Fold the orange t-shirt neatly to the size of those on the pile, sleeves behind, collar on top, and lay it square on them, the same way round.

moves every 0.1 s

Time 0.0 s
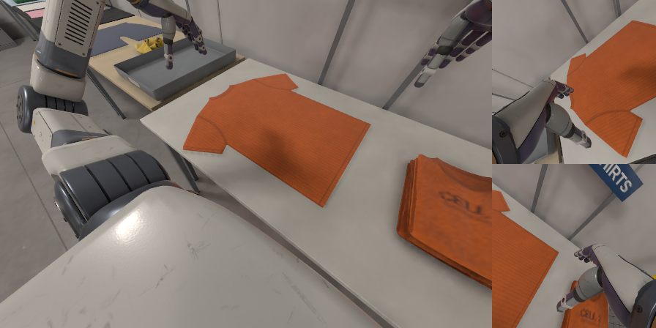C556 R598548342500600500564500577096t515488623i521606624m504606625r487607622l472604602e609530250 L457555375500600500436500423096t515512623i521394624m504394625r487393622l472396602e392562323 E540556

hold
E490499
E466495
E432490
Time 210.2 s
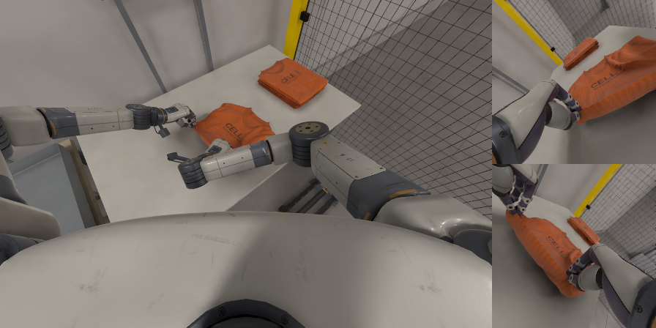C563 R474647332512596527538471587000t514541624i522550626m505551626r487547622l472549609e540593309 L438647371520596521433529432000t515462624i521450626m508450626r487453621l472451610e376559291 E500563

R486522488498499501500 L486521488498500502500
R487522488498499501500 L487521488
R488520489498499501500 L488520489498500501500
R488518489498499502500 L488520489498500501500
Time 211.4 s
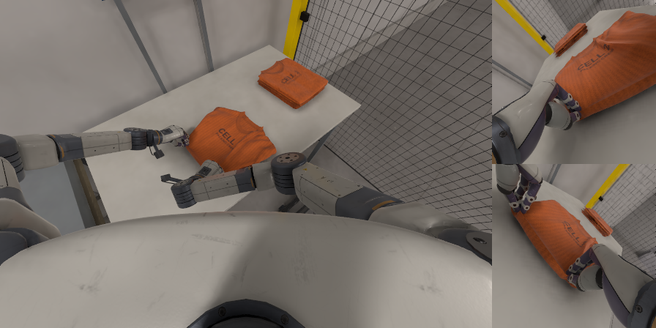C563 R462668321509598520537478590000t514541624i522550626m505551626r487547622l472549609e529608295 L426667360515598516431522431000t515462624i521450626m508450626r487453621l472451610e373570284 E500563

hold
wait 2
Lt504468484
Rt504525488i497486494m499494496r500505500l499504501 Lt503477489i498513494m497507495r500495501l499496500
Rt502504497i499505500m499507499r500510500l498511501 Lt501496497i499496499m496494498r500490500l498487501
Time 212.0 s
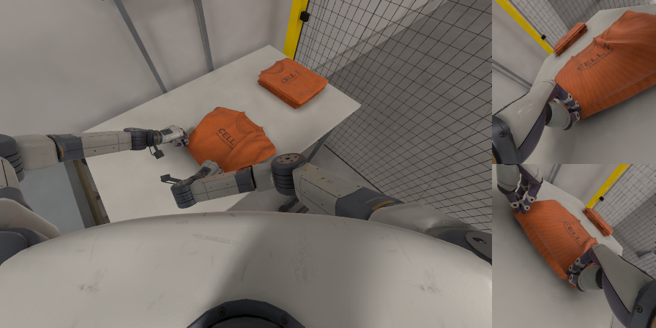C563 R462668321508598520536478591000t514541624i522551626m505552626r487548622l472550609e529608295 L426668360515598516431522431000t515462624i521450626m508450626r487452622l472450609e373570284 E500563

Rt501486500i499516500m499516499r499517500l500521500 Lt500512500i500484500m496480501r499480501l500482500
Rt502482501i500517500m500515500r500518500 Lt501515501i501482500m498483500r500485500l501482500
Rt502480501i500517499m500513500r501512500 Lt500517502i501484500m499487500r501491499l502490499
Rt500492500i500507499m500505500r501507500l501505500 Lt500507501i500493500r501494499l501495499
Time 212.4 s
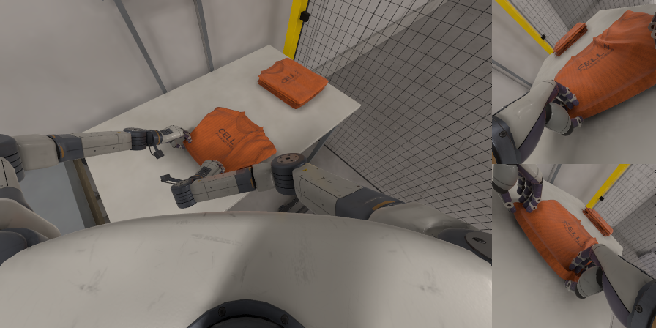C563 R462668321508598520536478591028t515526624i521568626m504568625r487567622l472570609e529608295 L426668360515598516431522431028t515474624i521432626m504432625r487435622l472430610e373570284 E500563

Ri500501500 Li500499500m500499500
Rl500501500 Lt500499500
Rt500501500i500499500 Ll500499500
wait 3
R499494500500499500500e503502499 L499495500499498500500
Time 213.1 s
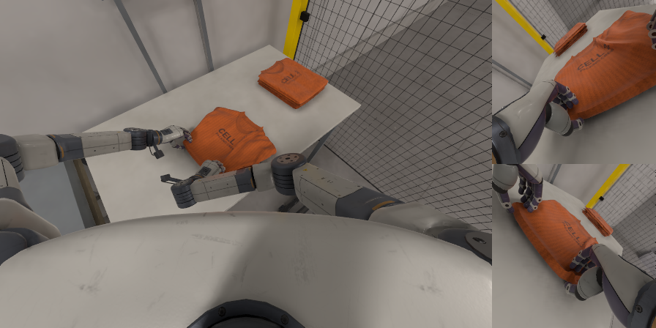C563 R462668321508598520536478591030t515524624i521569625m504570625r487570622l472572609e529608295 L426668360515598516431522431030t515476624i521431626m504431625r488430621l472428609e374570284 E500563

R499488499499498500500e506505497 L499489499499496500500
R500483499498497501500e509506497 L500484499499494501500
R502482500498497501500e510506498 L501482500498493501500
R504481503499497500500e512506498 L502481504498492501500
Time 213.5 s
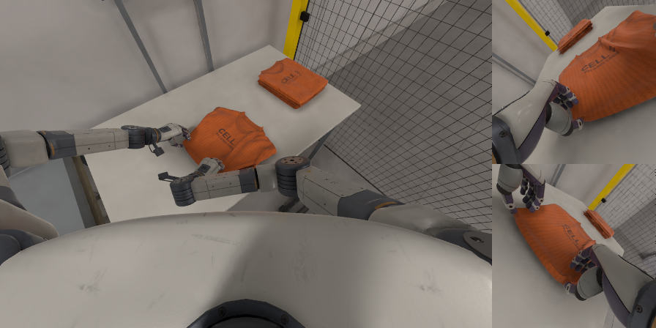C563 R462662321507598518533480592030t515524624i521569625m504570625r487570622l472572609e533610294 L426662360513598515436520426030t515476624i521431626m504431625r488430621l472428609e372565284 E500563

R508482505498496500500e514506499 L502482507498492501500
R513484507498496500500e520502504 L504484512498491501500
R518485509498496501500 L506485517497491501500
R523488512498495501500 L508487523497490501500
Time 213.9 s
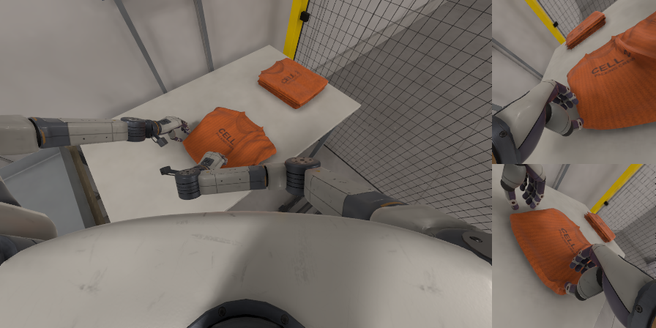C563 R467655323506599516528483594030t515524624i521569625m504570625r487570622l472572609e540611295 L427655364511599513446517418030t515476624i521431626m504431625r488430621l472428609e374557289 E500563

R527491514497495501500 L509489527497489502500
R531494516497495500500 L510493531497489502500
R533496517497495500500 L511495533497489501500
R535499518497495501500e543491508 L512498535498489501500
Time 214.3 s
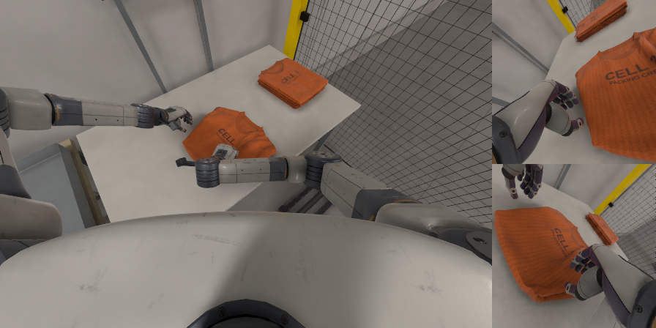C563 R478652329504599513521487597030t515524624i521569625m504570625r487570622l472572609e554610299 L431652376507599510459513410030t515476624i521431626m504431625r488430621l472428609e383551300 E500563

R535501518497495501500 L513501535498489502500
R534503517497495501500 L513502534497489502500
R532504516497495500500 L513503532497489502500
R529504514497495500500 L512504529498489501500
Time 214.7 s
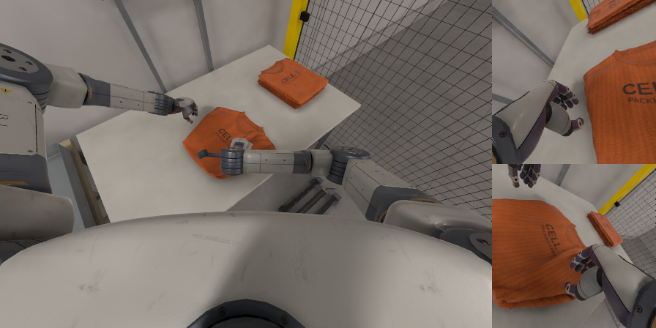C564 R492653335502600509515491599030t515524624i521569625m504570625r487570622l472572609e571606300 L436653389504600507473508404030t515476624i521431626m504431625r488430621l472428609e400548312 E500563

R526504513498495501500e530490499 L511505526498490501500
R523505512498495501500e528490499 L510506523498490501500
R521506511498496501500e524491498 L510506521498491502500
R519506510498496500500 L510506518498492501500
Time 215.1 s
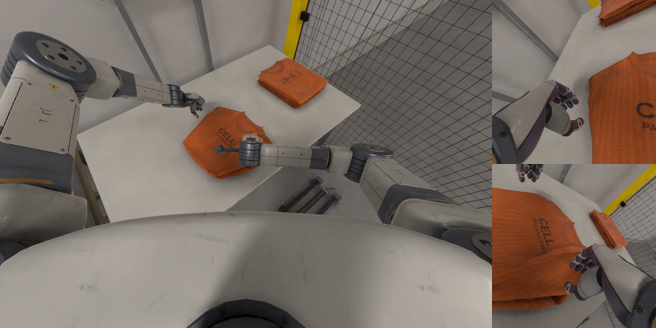C563 R502655340500600506508494600030t515524624i521569625m504570625r487570622l472572609e582602299 L440655399502600505487505401030t515476624i521431626m504431625r488430621l472428609e413551318 E500563

R517505509498497500500 L509504517498493501500e516516505
R515504507498497500500 L507505514499493501500
R512503506499498501500 L505504512499494501500
R507502504499498501500 L504503508
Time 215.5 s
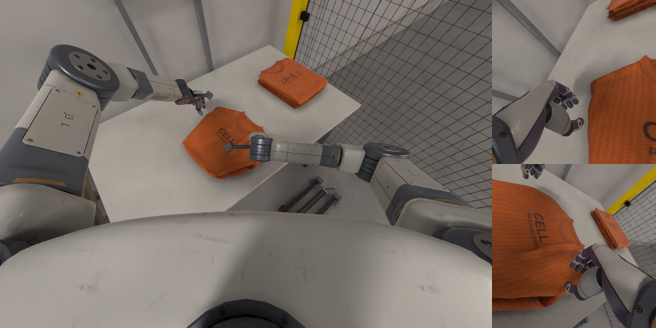C563 R508656343500600503504497600030t515524624i521569625m504570625r487570622l472572609e588600298 L443657405500600502496502400030t515476624i521431626m504431625r488430621l472428609e419557320 E500563

L502501503500499500500
hold
R500500500
hold
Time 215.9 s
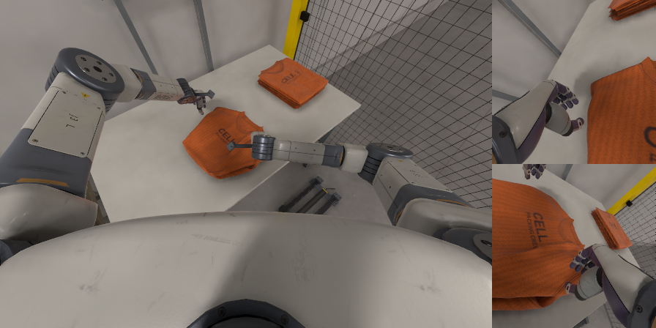C563 R509657344499600503503497600030t515524624i521569625m504570625r487570622l472572609e589600298 L444657406500600502497502400030t515476624i521431626m504431625r488430621l472428609e420558320 E500563

hold
hold
B505493500
B514482500
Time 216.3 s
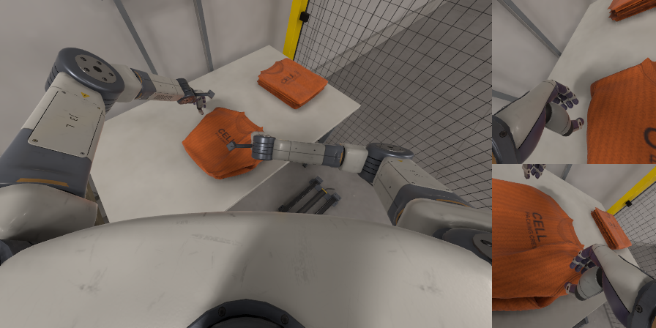C563 R509657344500600503503497600030t515524624i521569625m504570625r487570622l472572609e590600298 L444657406500600503497503400030t515476624i521431626m504431625r488430621l472428609e421558320 E500563

B524470500
L505502504 B529463500
B529463500
B523472500
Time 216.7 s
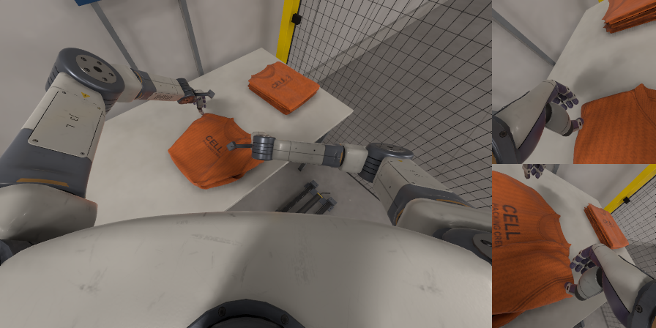C564 R508657343499600502503498600030t515524624i521569625m504570625r487570622l472572609e586600295 L443657405500600502497502400030t515476624i521431626m504431625r488430621l472428609e417558317 E500563

B512485500
hold
hold
hold
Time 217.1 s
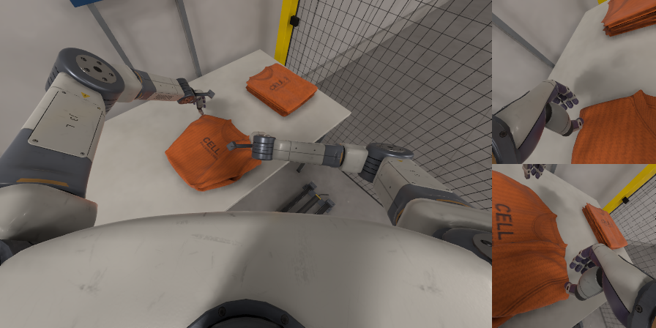C563 R509657344500600503503497600030t515524624i521569625m504570625r487570622l472572609e590600299 L444657406500600502497503400030t515476624i521431626m504431625r488430621l472428609e421558321 E500563

hold
R503502502
hold
hold
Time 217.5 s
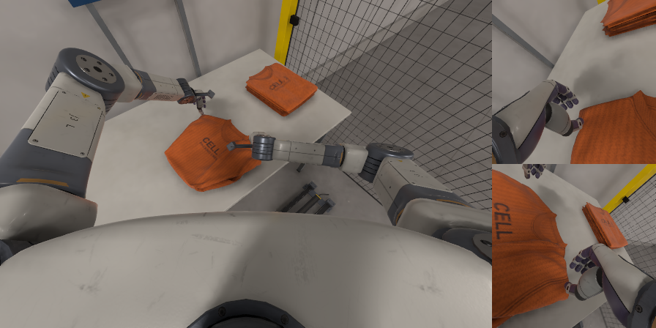C564 R508657344499600502503498600030t515524624i521569625m504570625r487570622l472572609e589600297 L443657406500600502497502400030t515476624i521431626m504431625r488430621l472428609e420558319 E500563

hold
hold
hold
R500504500 L501504500
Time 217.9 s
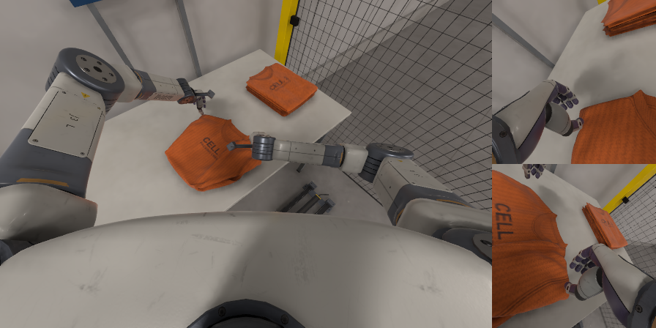C564 R509657344499600503503497600030t515524624i521569625m504570625r487570622l472572609e589600297 L444657406500600502497502400030t515476624i521431626m504431625r488430621l472428609e420558320 E500563

R499508500 L501508498e499509500
R498512499 L501512497e497514498
R498514499 L501514497e496517497
R498516499 L501516497e496519496
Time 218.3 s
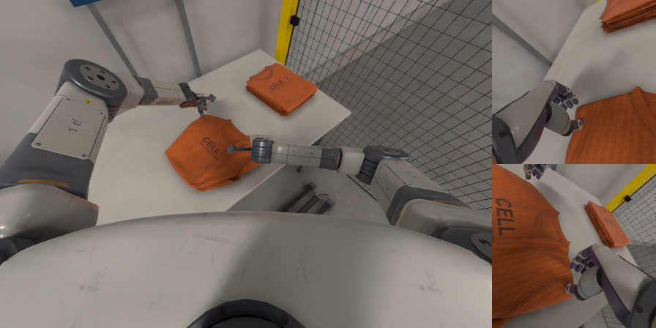C563 R508662343499600503503498600030t515524624i521569625m504570625r487570622l472572609e588601297 L444662405500600502497502400030t515476624i521431626m504431625r488430621l472428609e419562319 E500563

R499517499 L502517497e497521496
R499517499 L502517497e498520495
R499516498 L501516497e499518495
R499513499 L501513497e499515496
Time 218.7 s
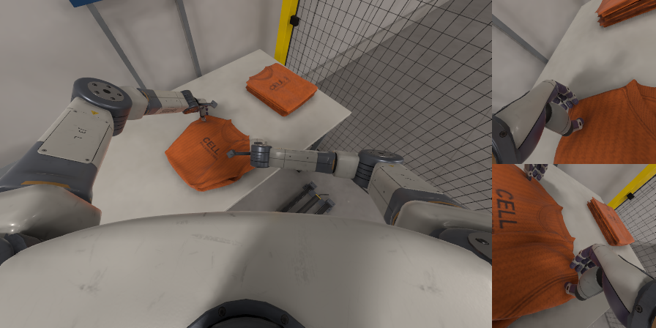C563 R508669343500600503503497600030t515524624i521569625m504570625r487570622l472572609e587604295 L445669403500600502497502400030t515476624i521431626m504431625r488430621l472428609e418570317 E500563

R499511499 L500510498e500512497
L501506499e500507498
hold
hold
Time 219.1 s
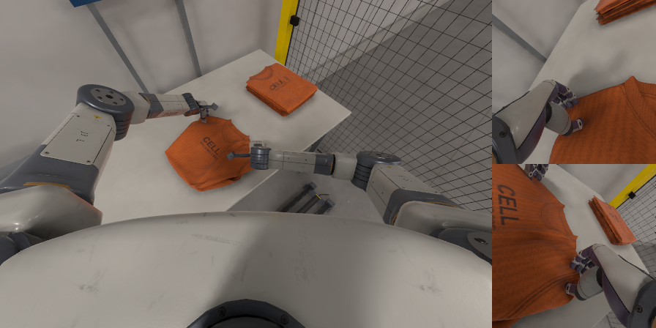C563 R507671343499600503503497600030t515524624i521569625m504570625r487570622l472572609e586605295 L445670403500600502497502400030t515476624i521431626m504431625r488430621l472428609e418573317 E500563

L500500500
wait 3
L499500500
hold
hold
L500501500
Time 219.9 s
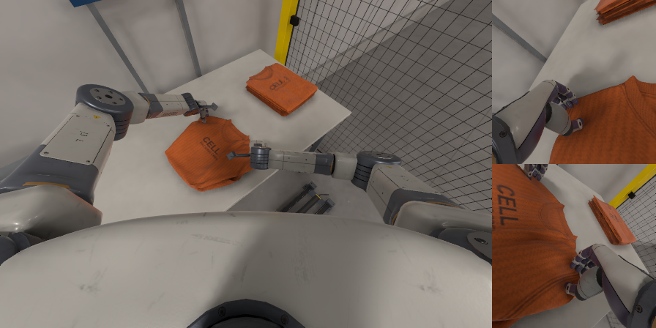C563 R507670343499600503503497600030t515524624i521569625m504570625r487570622l472572609e586605295 L445670403500600502497502400030t515476624i521431626m504431625r488430621l472428609e418573316 E500563

hold
hold
R500501500 Lt500500501
R500502500 L500501500
R500503500 L500502500
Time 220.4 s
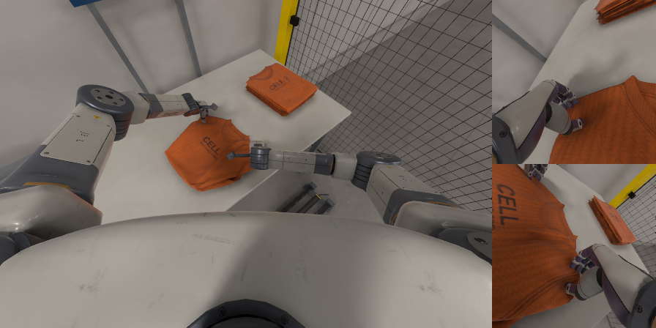C563 R507671343499600503503497600030t515524624i521569625m504570625r487570622l472572609e586605295 L445671403500600502497502400030t515476625i521431626m504431625r488430621l472428609e418573316 E500563

R500503500 L500503500
R500504500 L500504500
Rt500502500i500499500r500495500l500495500
Rt501506499i500497500m500499500 Lt501500499
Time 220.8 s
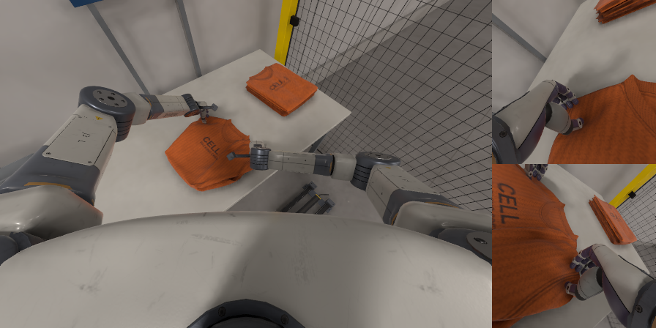C563 R507672343499600503503497600029t515525624i521569625m504570625r487567622l472569609e586605295 L445671403500600502497502400029t515475625i521431626m504431625r488430621l472428609e419574317 E500563

R500503501t501508499i500496500m500498500 L500503501
Rt501506499i500497499r500498500l500498500
Rt500502500m500498500r500498500l500498500 Lt500501500
Ri500499500r500498500l500498500
Rt500498501i500500501r500498500
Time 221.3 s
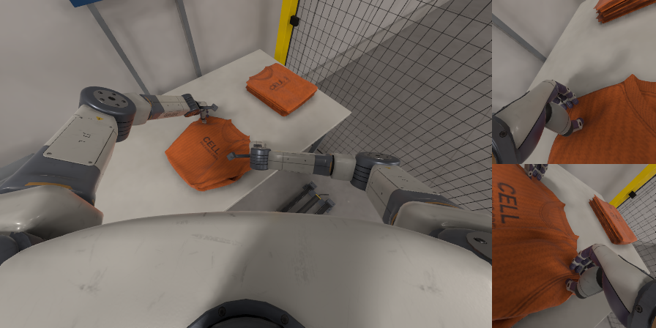C563 R507672343499600503503497600021t516531623i521566625m504567625r488563622l472565609e586606295 L445672403500600502497502400030t515476624i521431626m504431625r488430621l472428609e419574317 E500563

hold
Rr500498500l500498500
Rt500505499i500496499m500497500 Lt500496500i500506500m500505500r500504500l500505500
R500503500t501517495i500490497m500494498 L500503500
Rt503528489i499484495m500491497r500499500 Lt500496500i500506500m500505500r500504500l500505500
R500503501t503527488i499485495m500491497r500498500l501498500 L500504501t500496500i500506500m500506500r500504500l500505500
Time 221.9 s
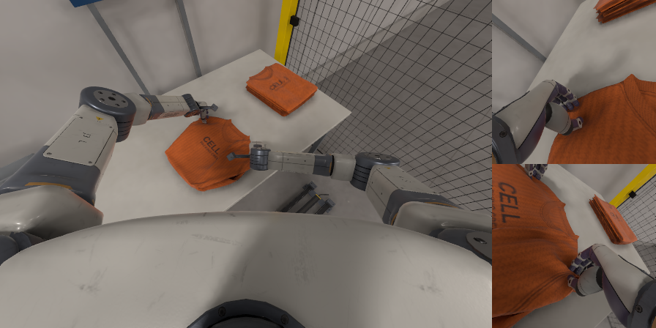C563 R507672343499600503503497600003t516543620i521559623m504562623r488561622l472563609e585606295 L445672403500600502497502400022t515473624i521436626m504436625r488434621l472433609e419574317 E500563

Ri499487495m500493498 Lt500496500i500506500r500504500l500505500
Rt503519490i500486495m500493498r500497500l500497500 Lt500496500i500506500m500506500r500504500l500505500
R500503501t503520490i500485495l500497500 Lt500495500i500506500m500506500r500504500l500505500
R500504501t503521490m501493498r500497500 Lt500495500i500506500m500506500r500504500l500505500
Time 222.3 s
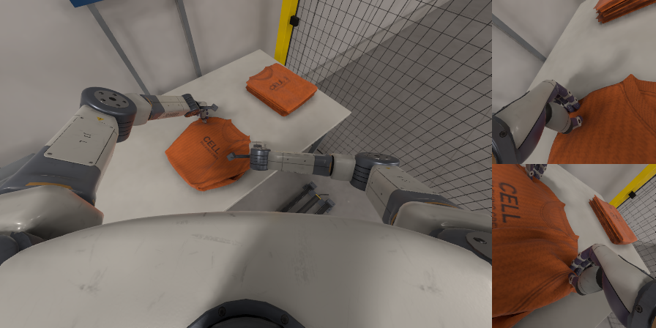C563 R507672343499600503503497600001t516544620i521559624m504560624r488558622l472560609e585606295 L445672403500600502497502400013t515470624i521443626m504442626r488439621l472439609e419575317 E500563

Ri499484494m501492497l500498500 Lt500495500i500507500m500506500r500504500l500505500
Rt503522489r500498500l500498500 Lt501494500i500507499m500506500r500504500l500505500
Ri499483494m500491497r500498500 Lt501493499i500507498m500506499r500504500l501505500
Lt501497499i500504499r500505500l501506500
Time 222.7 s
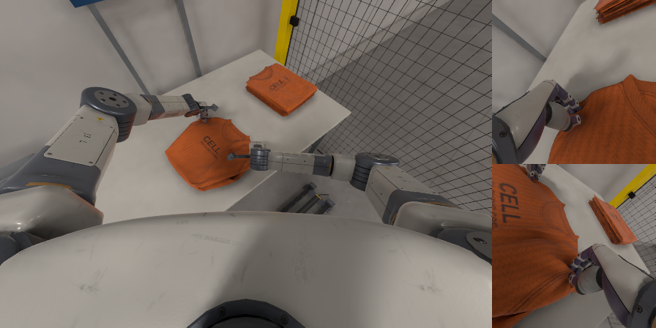C563 R507672344499600503503497600000t517544621i522559625m504559624r488556622l472557609e585606295 L445671403500600502497502400004t514468625i522449626m504449626r488444621l472445609e419575317 E500563

Rt503523489l500499500 Lt502484495i499508497m500504498r500509500l500506500
R500504500499500499500t502524488i498482493m500491496r500499500l500498500 Lt503471489i498515494m501507496l500504500
R500503500r500499500 Lt505462482i497520490m501510494
Ri498481492m501490496r500498500
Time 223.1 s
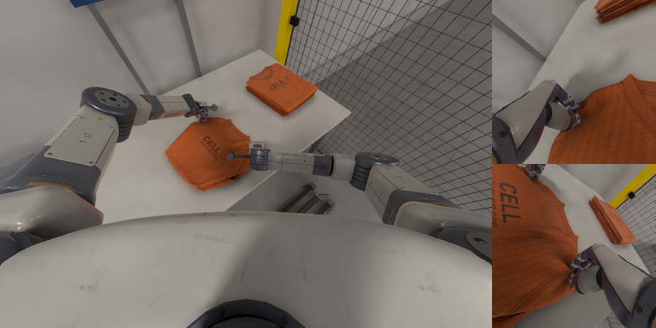C563 R507672343500600503503497600000t516544621i522559625m504559625r488554622l472556609e585606295 L445672403500600502497502400001t514466625i521450626m504450625r488452622l472451609e419575317 E500563

Rt503524487m501490496 Li498521490
R501504501
Rl500499500 Lt505464483
Rt502525487 Lt505463482m501511494
L500504500
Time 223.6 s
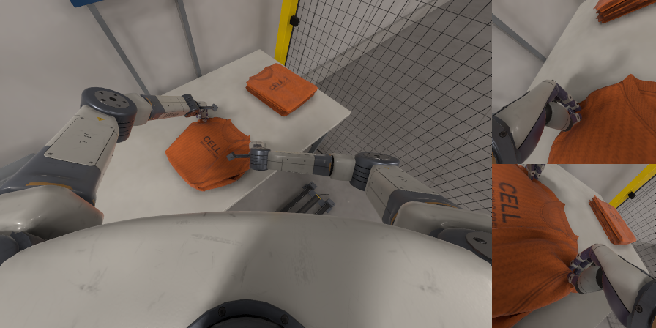C563 R507672343500600503503497600000t517544621i523559625m504559625r488553622l472555609e585606295 L445672403500600503497503400000t514465624i521450626m505450625r488452622l472451609e419575317 E500563

hold
hold
R500503500 L500505501
hold
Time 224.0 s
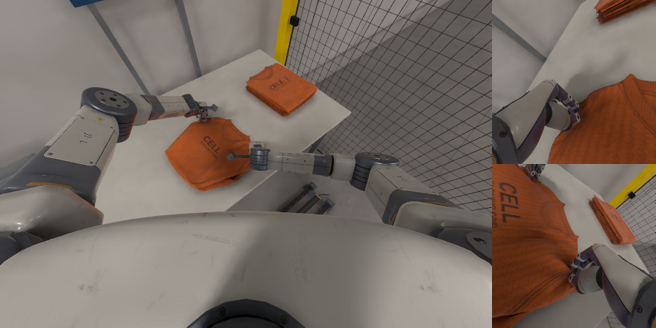C563 R507672343500600503503497600000t517544621i523559625m504559625r488553622l472554609e585606295 L445672404500600503497503400000t514465624i521450626m506450625r488452622l472451609e419575317 E500563

R500504501m500490496 L500504500
Ri497480492
hold
hold
Rt504526487m501490496r500499500l500499500
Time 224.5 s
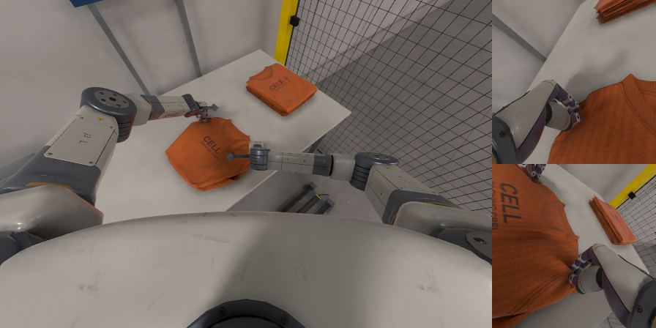C563 R507672343500600503503497600000t515544622i519559626m504558625r488552622l472554609e585606295 L445672403500600503497503400000t514465624i521450626m506450625r488452622l472451609e419575317 E500563

hold
hold
R501498499500501500500t504526486i501479491 L499499500501500500500
R500491498501501500500m500489495 L499493499
R499485497502500500500 L498485499503500500500e482492497
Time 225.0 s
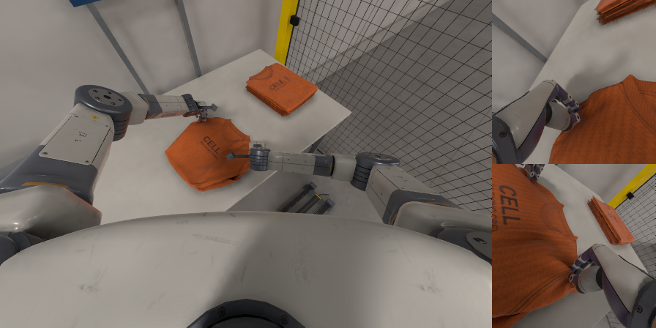C564 R507670342500600504504496600000t515544622i518559626m504558626r488552622l472553609e586606294 L444670402500600504497504400000t515465624i521450626m506450626r488452622l472451609e417573316 E500563

R498480496503500500500 L498480499504500500500e479492495
R498477495504500499500r500499500 L497477497504500500500m499511494e479488495
R497475494504500500500 L497475496504500500500
R496474493504500500500 L495474496504500499500
